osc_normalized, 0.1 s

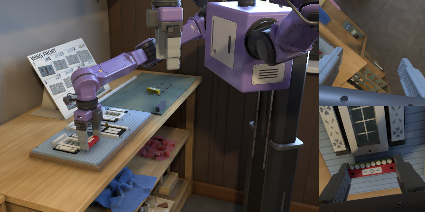R 592 14 55, 0 0 -100, -57 -82 0, 71. L 402 301 395, 0 0 -100, 0 100 0, 94. Base. Camera 610 1091 600, -22 -90 -37, -97 24 -1

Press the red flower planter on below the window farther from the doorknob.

[0.000, 0.000, 0.000, 0.000, 0.000, 0.000, -0.30, 0.000, 0.000, 0.000, 0.000, 0.000, 0.000, -1.00, 0.000, 0.000, 0.000]
